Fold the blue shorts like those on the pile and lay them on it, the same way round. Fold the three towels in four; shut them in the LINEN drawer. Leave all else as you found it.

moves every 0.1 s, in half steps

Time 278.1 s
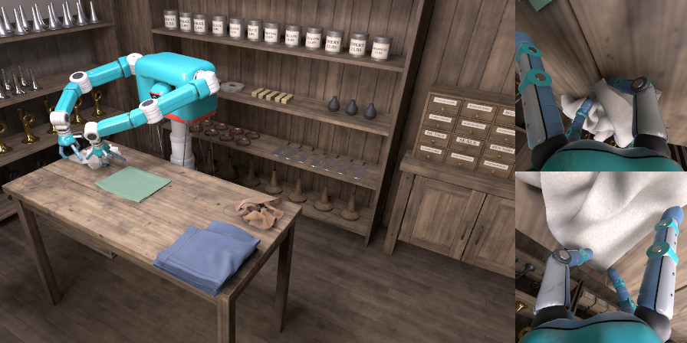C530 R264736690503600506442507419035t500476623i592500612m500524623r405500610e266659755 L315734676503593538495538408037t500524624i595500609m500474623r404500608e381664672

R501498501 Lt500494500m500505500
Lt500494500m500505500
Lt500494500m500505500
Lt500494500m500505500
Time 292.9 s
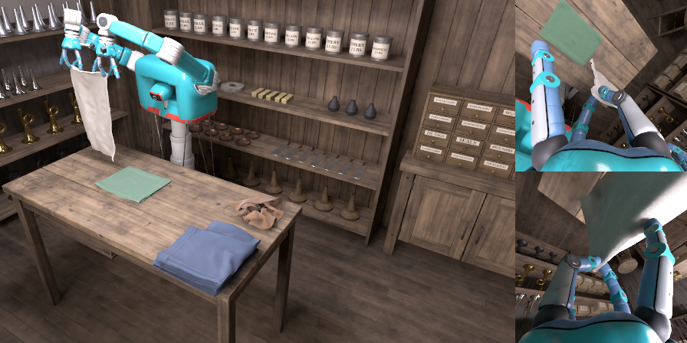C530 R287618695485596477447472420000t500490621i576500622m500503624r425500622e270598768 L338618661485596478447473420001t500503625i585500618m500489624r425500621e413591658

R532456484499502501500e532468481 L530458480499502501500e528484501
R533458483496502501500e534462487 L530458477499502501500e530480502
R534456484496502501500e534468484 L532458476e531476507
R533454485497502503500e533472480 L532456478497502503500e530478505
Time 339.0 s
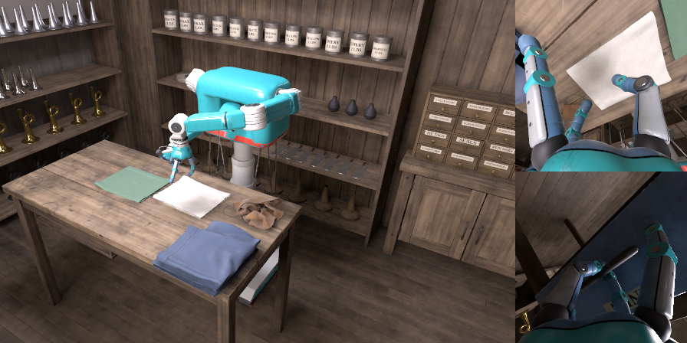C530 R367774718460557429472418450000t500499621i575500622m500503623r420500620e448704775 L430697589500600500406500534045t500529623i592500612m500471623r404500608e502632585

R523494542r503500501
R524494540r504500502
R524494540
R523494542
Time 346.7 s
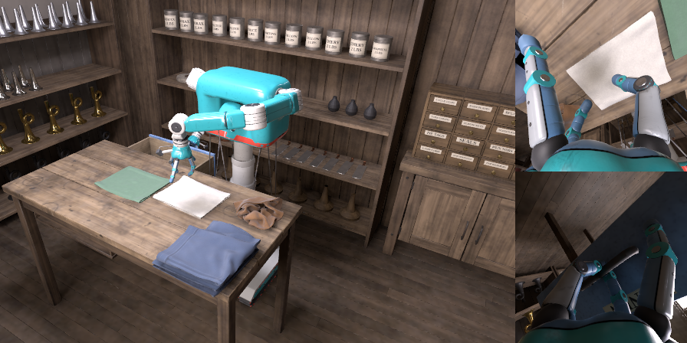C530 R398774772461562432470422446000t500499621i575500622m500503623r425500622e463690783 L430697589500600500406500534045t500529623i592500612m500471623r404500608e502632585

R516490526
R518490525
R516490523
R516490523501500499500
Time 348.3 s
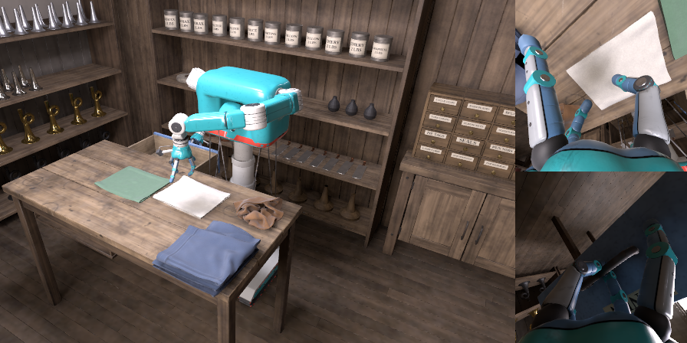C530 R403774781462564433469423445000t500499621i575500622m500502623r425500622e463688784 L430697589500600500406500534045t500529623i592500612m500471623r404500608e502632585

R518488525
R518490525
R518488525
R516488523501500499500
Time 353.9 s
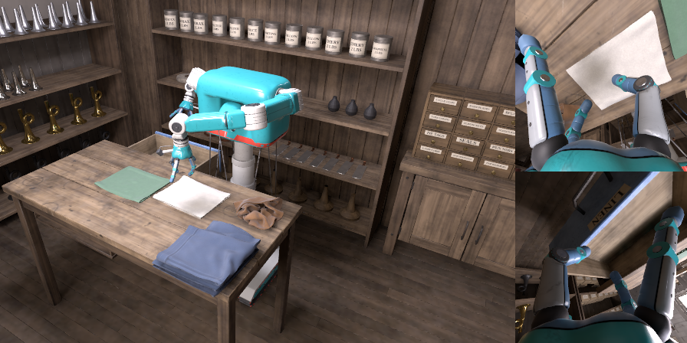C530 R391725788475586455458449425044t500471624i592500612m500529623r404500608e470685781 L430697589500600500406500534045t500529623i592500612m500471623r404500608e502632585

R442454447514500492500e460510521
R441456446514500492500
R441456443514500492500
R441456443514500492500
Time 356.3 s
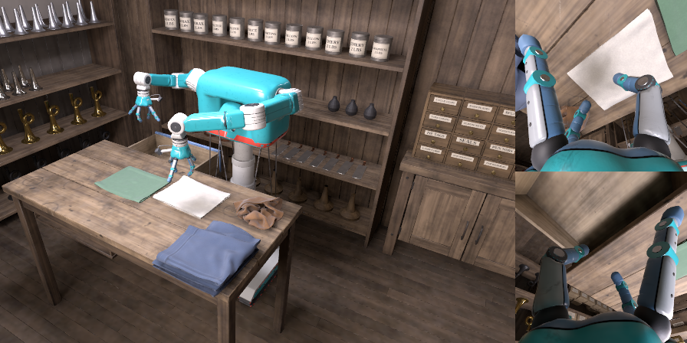C530 R352698729496599490463489408050t500468624i592500612m500531623r404500608e392665796 L429697589500600500408500540050t500531623i592500612m500468623r404500608e501633586

R481486413507490499500 L499498501500506500500
R480486414509490497500e406472435 L499498501500506500500
R480486414507488496500e414468432 L497498500500506500500
R483488415506488497500 L497498500500506500500
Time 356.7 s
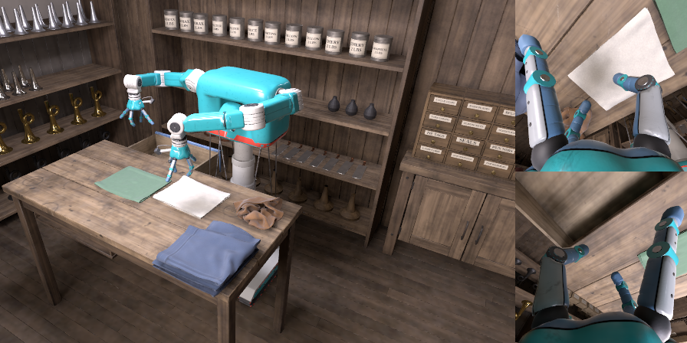C530 R348696710498600496470496405050t500468624i592500612m500531623r404500608e371658782 L428697589500600500410500544050t500531623i592500612m500468623r404500608e501633586

R489488415506488497500 L497496503500506500500
R510488420504486499500 L499498501500506500500
R532492426501482499500 L499498501500506500500
R553496434500480500500 L499498501500506500500
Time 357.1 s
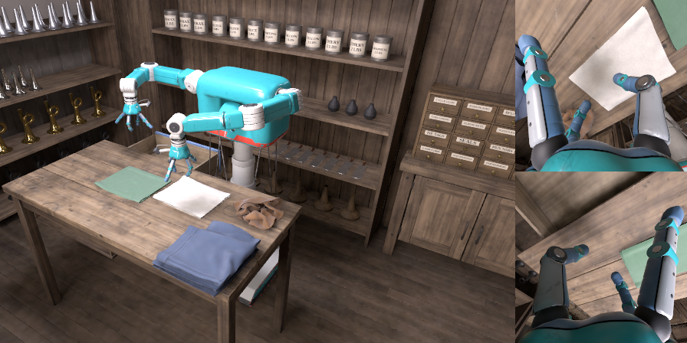C530 R352694693499600500481500402050t500468624i592500612m500531623r404500608e358644767 L428697589500600500412500548050t500531623i592500612m500468623r404500608e500633587

R566496441500480500500 L497496503500506500500
R570496446499480499500 L497496503500506500500
R570498443499478499500 L499496501499504499500
R571498441499478499500 L499498501499506499500
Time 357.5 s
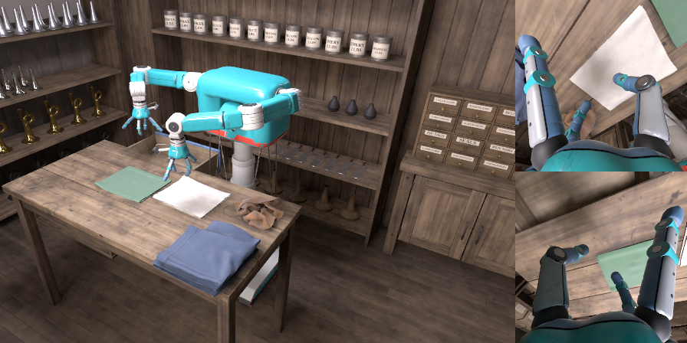C530 R367694680500600500497500400050t500468624i592500612m500531623r404500608e351646753 L427697589500600500414500552050t500531623i592500612m500468623r404500608e499633587

R570498443500478500500 L499498501500506500500
R568498444500480500500e482538407 L499498501500506500500
R571496444499480499500e487518402 L499496501500506500500
R571496444499480499500e490508405 L499496501500506500500
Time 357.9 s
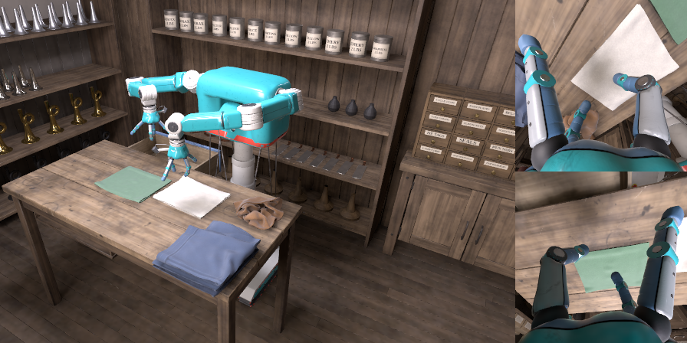C530 R381694668500600500512500401050t500468624i592500612m500531623r404500608e347655733 L426697589500600500417500556050t500531623i592500612m500468623r404500608e499633588

R568496444499478499500e497498401 L497498503500506500500
R568496444500478500500e502494400 L497498503500506500500
R570498446500480500500e509490398 L499498501500506500500
R570498446497480500500e517492401 L499496501500506500500
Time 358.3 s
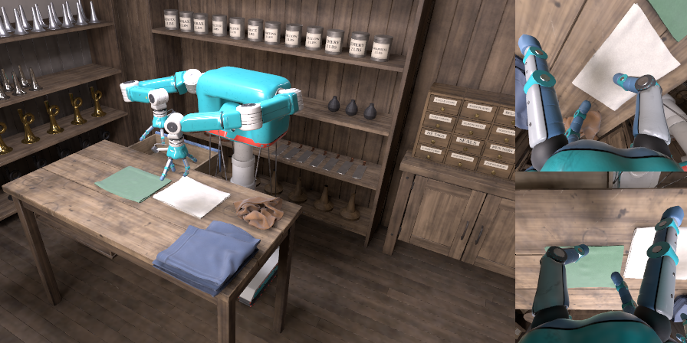C530 R396694656499600500528500404050t500468624i592500612m500531623r404500608e348654711 L426697589500600500420500560050t500531623i592500612m500468623r404500608e498634588

R570498443497480500500e521486403 L497496503500506500500
R570498446500480500500e528490405
R571498447500478500500 L499498501500504500500
R572498451499478499500 L499498501500506500500
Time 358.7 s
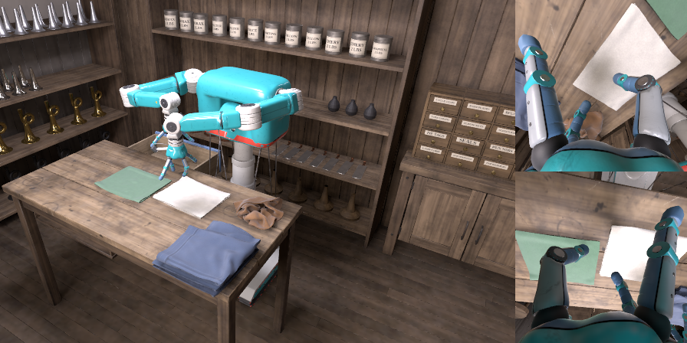C530 R412694643499600500543500410050t500468624i592500612m500531623r404500608e354652690 L425697589500600500422500562050t500531623i592500612m500468623r404500608e497634588

R575500454499478499500e545490419 L497498503500508500500
R576502459500476500500e548480422 L499496501500506500500
R579502459500476500500 L499496501500506500500
R579504459500476500500 L499498501500506500500
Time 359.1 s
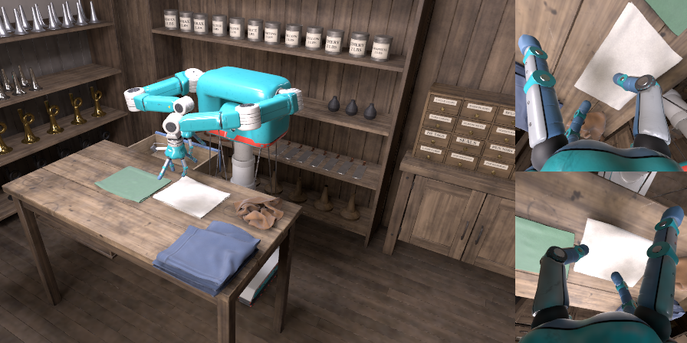C530 R428695634499600500558501419050t500468624i592500612m500531623r404500608e365650672 L425697590500600500425500566050t500531623i592500612m500468623r404500608e497634589

R576504461499476499500 L497496503499506501500
R570502464499478499500 L497496503
R562502469499482499500 L499496501500504500500
R547500477499486501500
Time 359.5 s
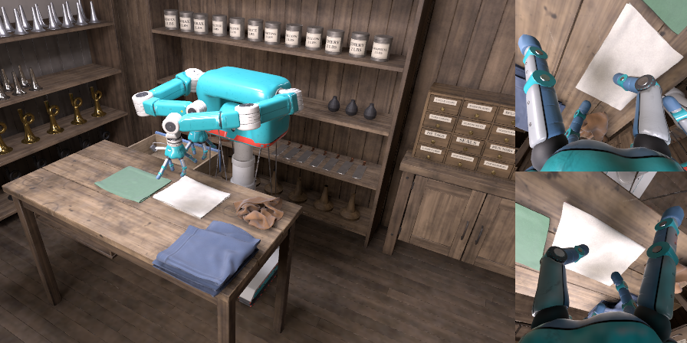C530 R443696626500600500570500428050t500468624i592500612m500531623r404500608e378651661 L424697589500600500427500569050t500531623i592500612m500468623r404500608e496634589

R532500487499490501500 L500498503500502500500
R516498493 L500498503500502500500
hold
hold
hold
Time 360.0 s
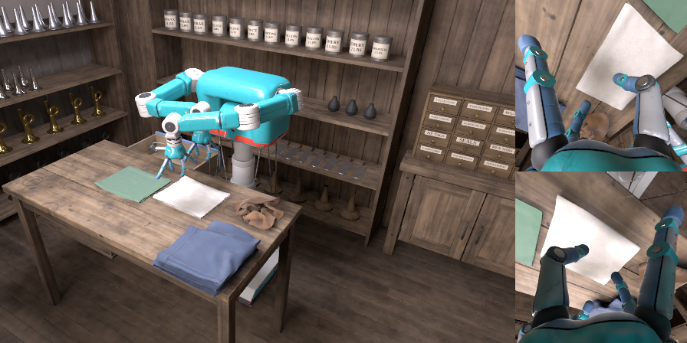C530 R446697625499600499572500431050t500468624i592500612m500531623r404500608e382651658 L424697590500600500428500569050t500531623i592500612m500468623r404500608e496634589

hold
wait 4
R500500503 L501500501
R501510501e500516500 L501510501e501516499
R501526501e500536500 L501526501e500532497
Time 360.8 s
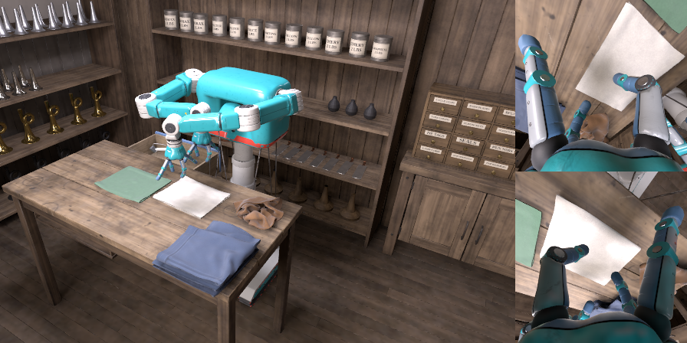C530 R446699625499600499572500431050t500468624i592500612m500531623r404500608e381652658 L424699590500600500428500569050t500531623i592500612m500468623r404500608e496636589

R501540501e500548500 L501540501e500544497
R501542501e500548500 L500542503e500544497
R503536503e499542499 L500536503e499538499
R503534503e499540499 L501534501e500538497
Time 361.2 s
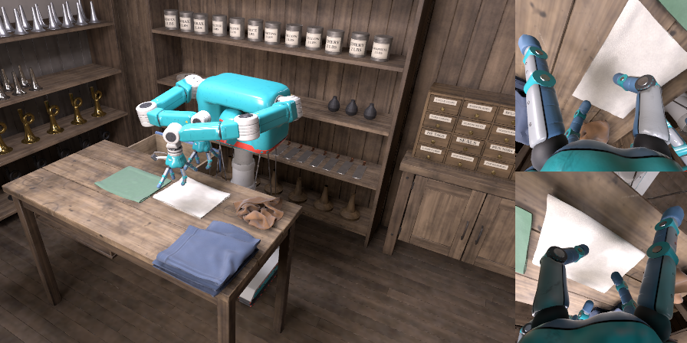C530 R446708625499600499572500431050t500468624i592500612m500531623r404500608e382662658 L424708590500600500428500569050t500531623i592500612m500468623r404500608e496645589

R501532501e499538499 L501532501e500536497
R501532501501500499500e499538499 L501532501e500536497
R501530501e497538497 L500530500e500534497
R500536500e499544496 L501534501e499540496
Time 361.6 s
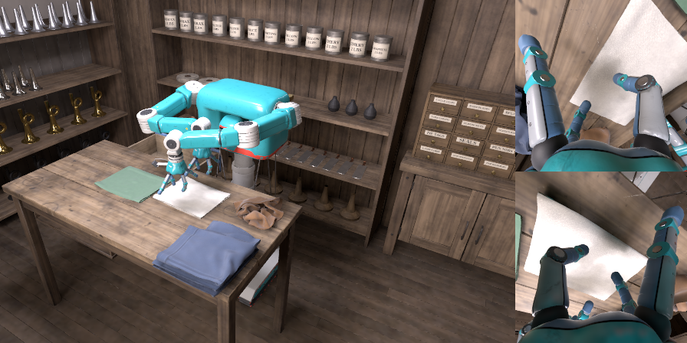C530 R446716625500600500572500431050t500468624i592500612m500531623r404500608e381670657 L424716590500600500428500569050t500531623i592500612m500468623r404500608e496652588

R499540501e499550496 L501540501e500546494
R501540501e499550496 L501540501e500548494
R501538501e499548496 L501538501e500546494
R501534501e499546496 L501534501e500544494
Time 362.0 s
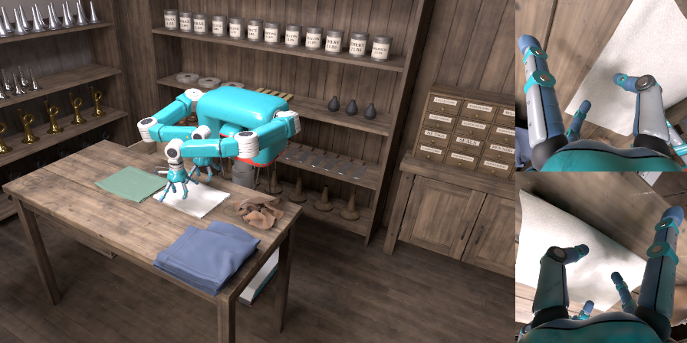C530 R446725625500600500572500431050t500468624i592500612m500531623r404500608e381681656 L424726590500600500428500569050t500531623i592500612m500468623r404500608e496662587

R501526501e500540494 L500524500e500536494
R501512501499500501500e500526494 L501512501e500522494
L501500501
hold
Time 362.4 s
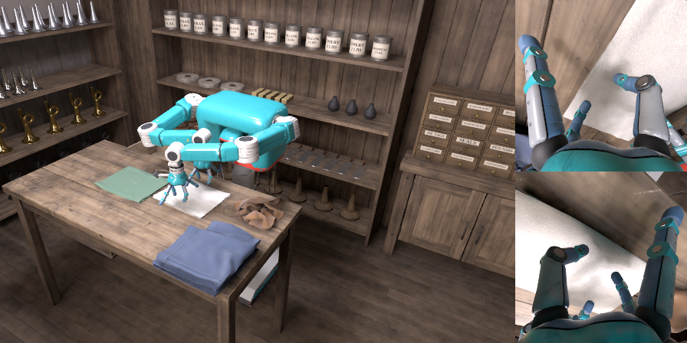C530 R446727625499600500572500431050t500468624i592500612m500531623r404500608e381687655 L424728589500600500428500569050t500531623i592500612m500468623r404500608e496667585

hold
hold
R501502501 L500502503
R501512501e496494501 L500512503
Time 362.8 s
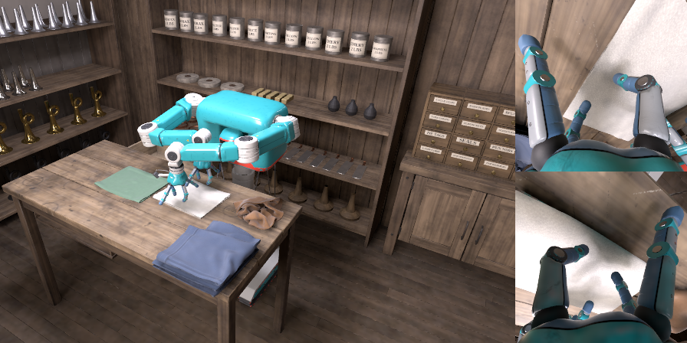C530 R446728625500600500572500431050t500468624i592500612m500531623r404500608e381687655 L424728590500600500428500569050t500531623i592500612m500468623r404500608e496667586

R499524501e491486503 L500522503
R496530498501500499500e493496504 L499528501
R499528499 L499526501
R500516500 L500516500
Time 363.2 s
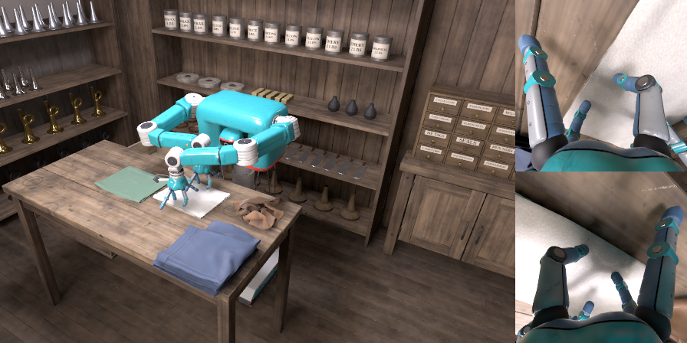C530 R445734624500600500572500430050t500468624i592500612m500531623r404500608e380686656 L423734590500600500428500569050t500531623i592500612m500468623r404500608e495670586

R501504501
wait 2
L500498503
R501500501 L500500503
R501502501 L501502501
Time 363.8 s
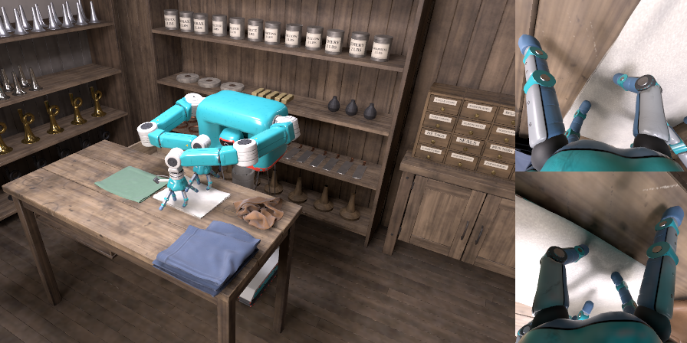C530 R445735624500600500572500431050t500468624i592500612m500531623r404500608e380687656 L423735590500600500428500569050t500531623i592500612m500468623r404500608e495671586

R501504501 L501504501
R501504501 L501504501
R501504501 L501504501
R501504501 L501504501
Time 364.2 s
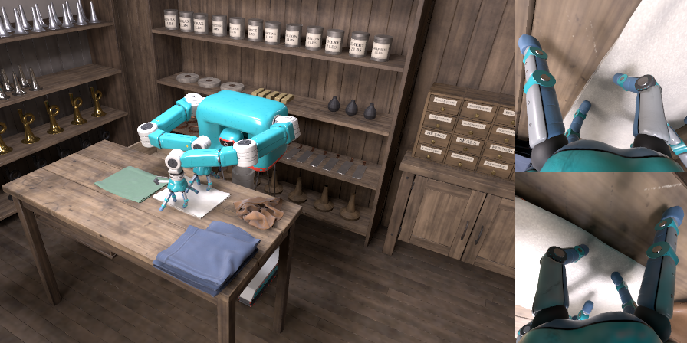C530 R445736624500600500572500431049t500468624i592500612m500531623r404500608e380687656 L423736590500600500428500569050t500531623i592500612m500468623r404500608e495672586

R500506503 L501504501
Rm500501500 L501504501
Rt500500499 L501504501
hold
L501504501
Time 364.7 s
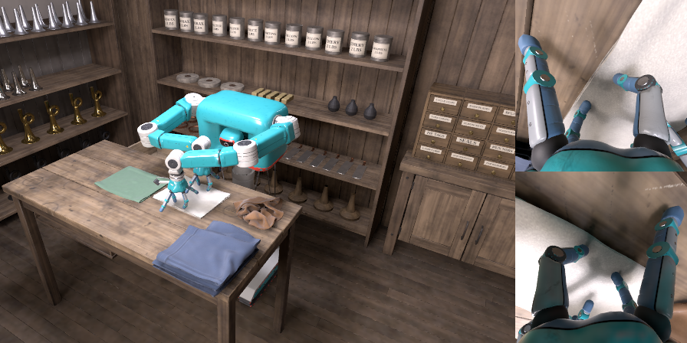C530 R445737625500600500572500431050t500468622i592500612m500532623r404500608e380688656 L423737590500600500428500569050t500531623i592500612m500468623r404500608e495672586

hold
Ri504500496m500499500 Lt500501500
Rt500504500i503500497m500494499r502500502
Rt500507498i500500499m500489497r504500504
Ri497500502m500489497r505500504 Lt500501500
Rt500505499i496500503m500493498r505500504 Lm500500501
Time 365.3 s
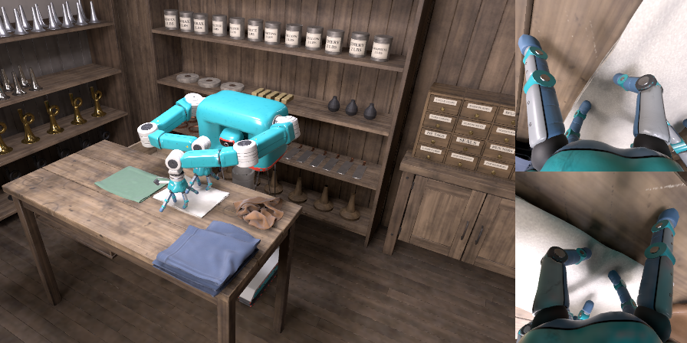C530 R445737625500600500572500430036t500474621i588500615m500523620r408500612e380688656 L423737590500600500428500569050t500532623i592500612m500468623r404500608e495672586

Rt500501501m500498501r505500504
R501500501i501500499m500501501r505500504
Rt500499501i504500497m500502502r505500504
Rt500503500i506500496m500497500r501500501 Lt500496500m500505500
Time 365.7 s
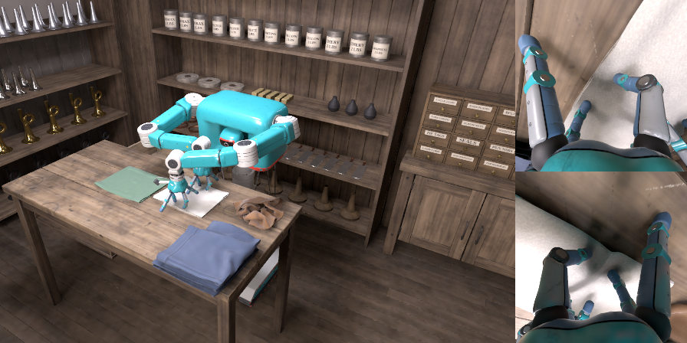C530 R445737625500600500572500430035t500474622i586500617m500523621r413500616e380688656 L423737590500600500428500569050t500532623i592500612m500469623r404500608e495672586

Rt500511496m500485494r499500499
R501502501t500520490i503500498m500473485 Lm500505500
Rt500523488i499500501m500470481r501500500 Lt500496500m500505500
R500500500i497500502m500478486r501500501 Lt500496500m500505500
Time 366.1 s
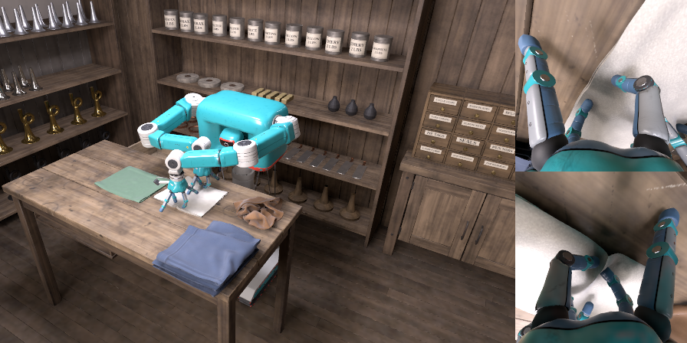C530 R445737625500600500572500431005t500488616i589500615m500507614r414500617e380688656 L423737590500600500428500569041t500528623i592500612m500473623r404500608e495672586

R500500500t500513494i496500503m500484490 Lt500496500
R501502501t500513493m500483489 Lt500496500m500505500
R501502501t500515492i497500502m500481488r501500500 L501504501t500495500
Rt500516491i498500501m500480487 Lm500505500
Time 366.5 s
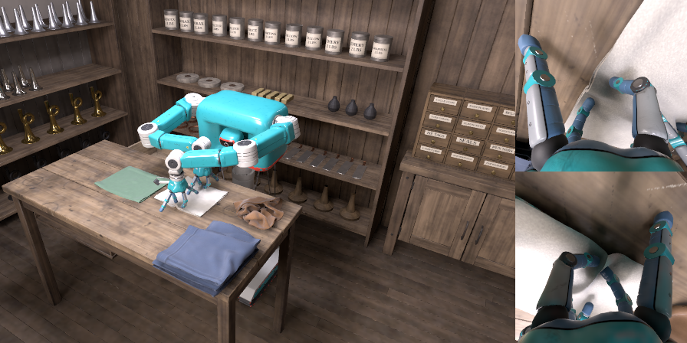C530 R445738625500600500572500431004t500488619i585500617m500506616r414500617e380688656 L423737590500600500428500569033t500524623i592500612m500477623r404500608e495672586

R500502500t500518490m500478486 Lt500495500m500505500
R500504500t500520489i499500501m500477484r505500503 Lt500495500
Rt500520488i497500502m500476483r506500503 Lt500495500m500505500
R500504500t500521487m500476481r506500503 Lt500495500m500505500
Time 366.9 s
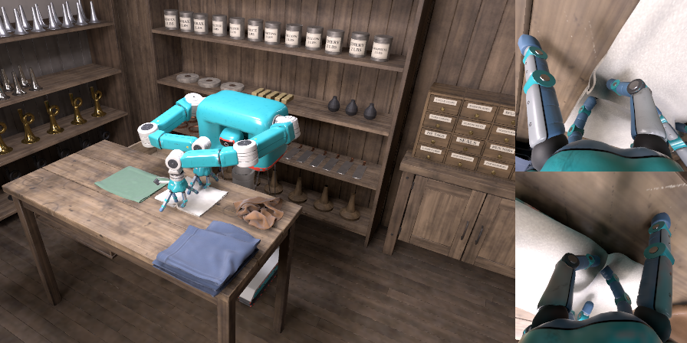C530 R445737625500600500572500431003t500489621i583500619m500506618r418500619e380688656 L423737590500600500428500569025t500519623i592500612m500481623r404500608e495672586

Rt500521486i499500500m500475480r505500503 Lt500495500m500505500
R500504500r506500503 Lt500495500m500505500
Ri500500499 Lt500494500m500505500
R500504500i497500501m500474479r504500502 Lt500494500m500505500
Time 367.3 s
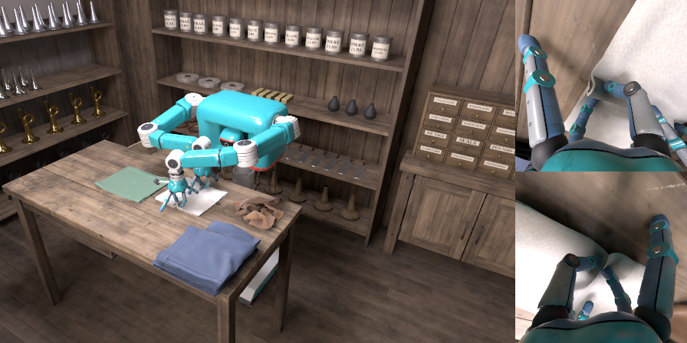C530 R445737625500600500572500431003t500490621i582500619m500507619r421500620e380688656 L423737590500600500428500569017t500515624i592500612m500484624r404500608e495672586

Ri495500502r504500502 Lt500499499m500506499
R500502500i494500503 L501504499m500506499
Lt500492496m500510495r501500501
R501504501 Lt500481491i502500499m500522486r504500503
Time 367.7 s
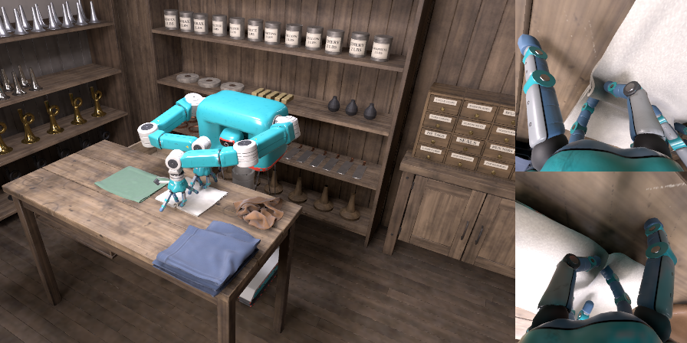C530 R445737624500600500572500431003t500490621i576500622m500507619r421500620e380688656 L423737590500600500428500569012t500513623i592500612m500488623r404500609e495672586

Lt500473483i499500501m500532474r505500504
Lt500474482i496500503m500531474r505500504
Li494500504r505500504
Lt500477483i494500504r505500504
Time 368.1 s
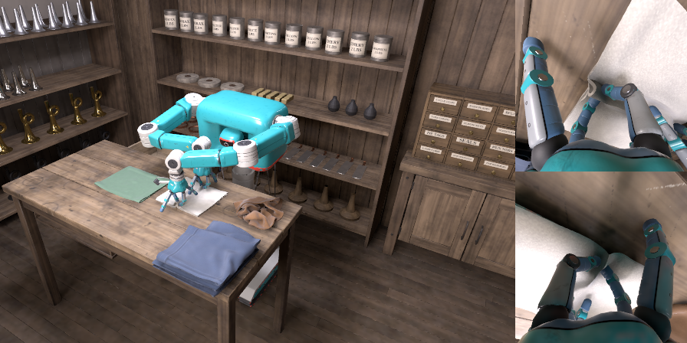C530 R445737625500600500572500431003t500490621i575500622m500507619r421500620e380688656 L423737590500600500428500570005t500509622i588500615m500491621r410500613e495672586

L501504499i494500504r506500504
Li494500504r506500504
Li494500503r506500504
Li495500503r506500503
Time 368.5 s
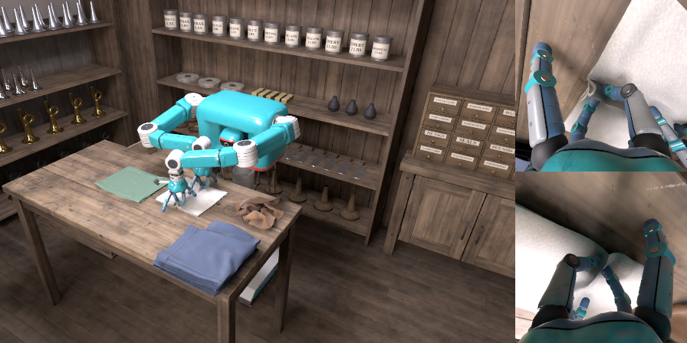C530 R445737625500600500572500431003t500490621i575500622m500507619r421500620e380688656 L423737590500600500428500570005t500509622i581500619m500491621r416500618e495672586

L501504499r506500503
Li496500502r506500503
Li497500501r505500503
hold
Li498500501
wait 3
Li499500500
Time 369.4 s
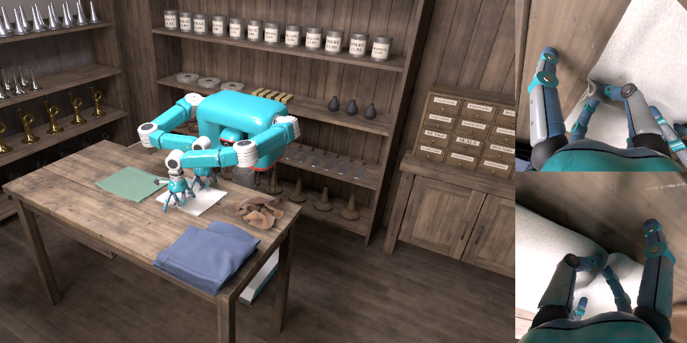C530 R445737625500600500572500431003t500490621i575500622m500507619r421500620e380688656 L423737590500600500428500569005t500509622i575500622m500491621r422500621e495673586

hold
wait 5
R501496501 L503498497
R501488501 L503490497
R499478501 L500480497
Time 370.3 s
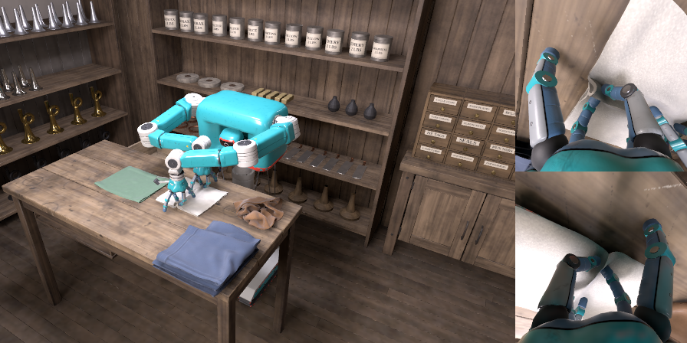C530 R445736624500600500572500431003t500490621i575500622m500507619r423500621e380687656 L423736590500600500428500569005t500509622i575500622m500491621r423500622e495672586

R499468501 L500470497
R501462501 L500460500m500529476
R501458501 L500454500
R500454500 L500454497
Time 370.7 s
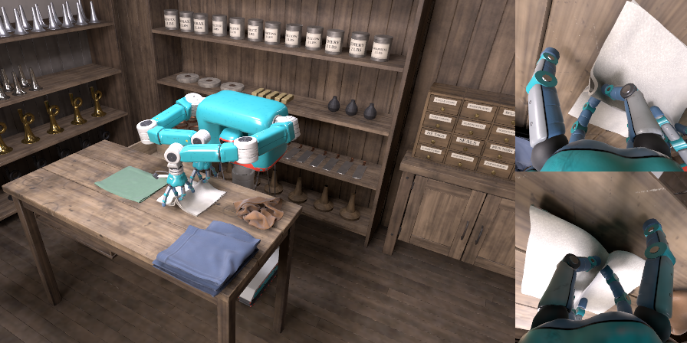C530 R445728625500600500572500431003t500490621i575500622m500507619r424500622e380683655 L423728589500600500428500569004t500509622i575500622m500491621r424500622e495668586

R499454499 L500454497
R499456499 L500454497
R499454499 L499452499
R499454499e500460497 L497454500
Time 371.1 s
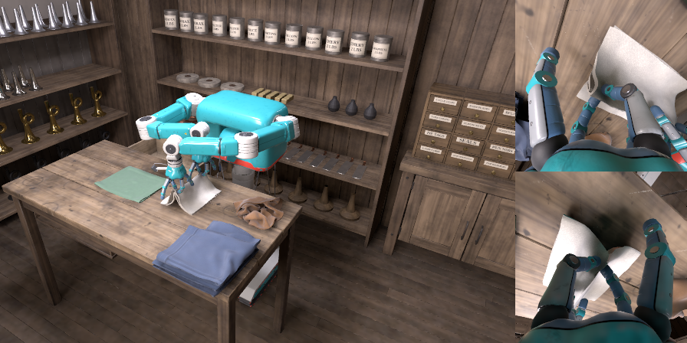C530 R445718624500600500572500431003t500490621i575500622m500507619r424500622e380678655 L423719589500600500428500569004t500509622i575500622m500491621r424500622e495663586

R499456499e497446500 L499454499
R499456499e500452500 L500454497
R499456499 L500456497
R499454496 L497454497
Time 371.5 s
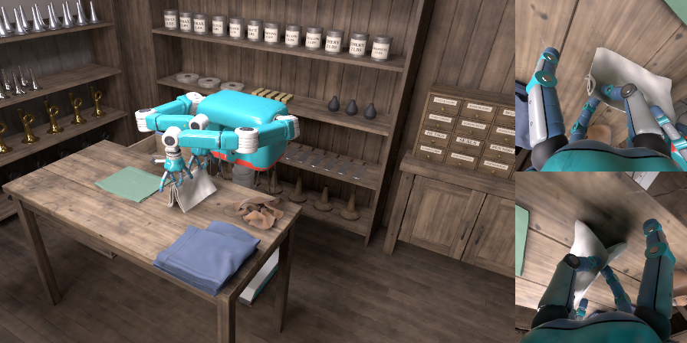C530 R444709623500600500572500431003t500490621i575500622m500507619r424500622e380668655 L422709588500600500428500569004t500509622i575500622m500491621r424500622e495658587

R499454499e501462501 L499454499
R499454499e501448504 L499454499
R499456499e501456504 L500454497e496488507
R499460499 L499458499e497482508
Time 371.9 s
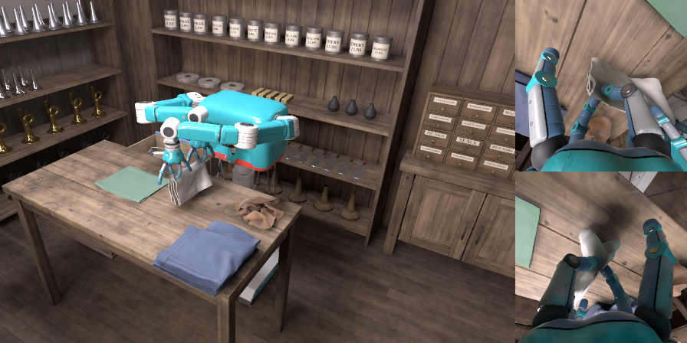C530 R444700623500600500572500431003t500490621i575500622m500507619r424500622e380659655 L422700587500600500428500569004t500509622i575500622m500491621r424500622e494654589

R499466499 L500466500
R500472497 L500470500
R503480500 L501480501
R501488501 L500490500
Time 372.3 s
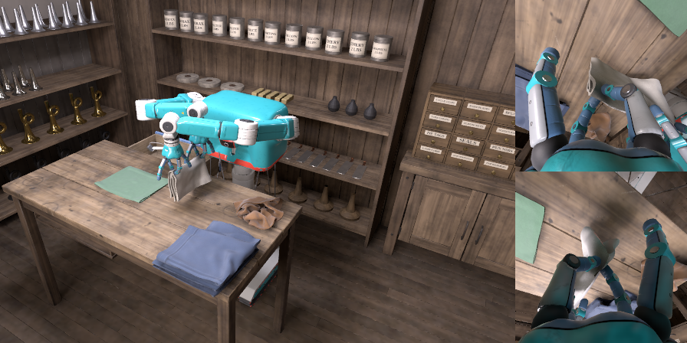C530 R444695622500600500572500431003t500490621i575500622m500507619r424500622e381656656 L422695587500600500428500569004t500509622i575500622m500491621r424500622e494651590

hold
hold
hold
hold
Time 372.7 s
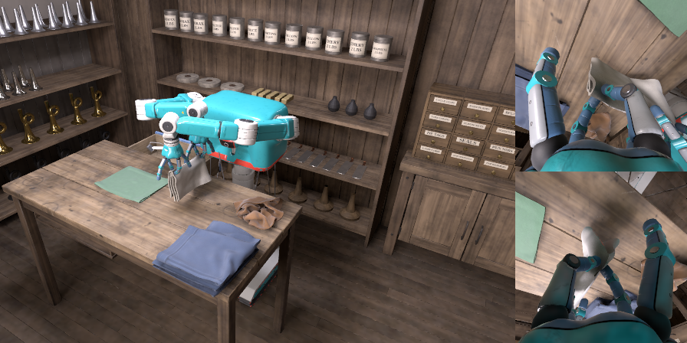C530 R443695622500600500572500431003t500490621i575500622m500507619r424500622e381656656 L422695587500600500428500569004t500509622i575500622m500491621r424500622e494651590

hold
hold
hold
hold
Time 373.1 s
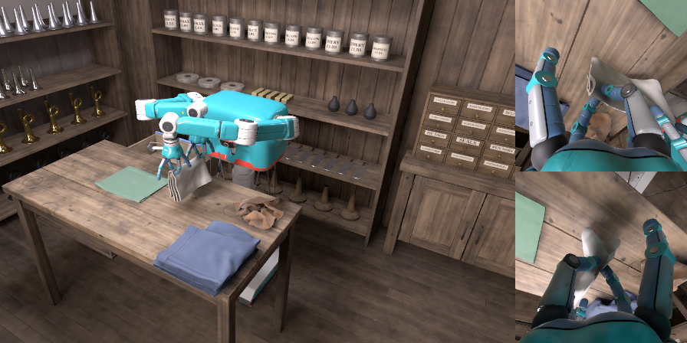C530 R443695622500600500572500431003t500490621i575500622m500507619r424500622e381656656 L422695587500600500428500569004t500509622i575500622m500491621r424500622e494651590

hold
hold
hold
hold
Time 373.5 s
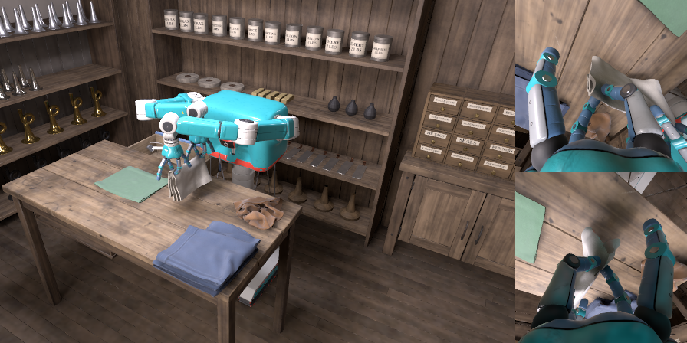C530 R443695622500600500572500431003t500490621i575500622m500507619r424500622e381656656 L422695587500600500428500569004t500509622i575500622m500491621r424500622e494651590

hold
hold
hold
hold
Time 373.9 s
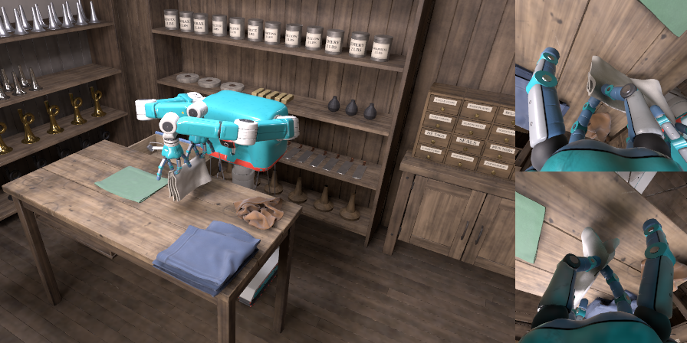C530 R443695622500600500572500431003t500490621i575500622m500507619r424500622e381656656 L422695587500600500428500569004t500509622i575500622m500491621r424500622e494651590

hold
hold
hold
hold
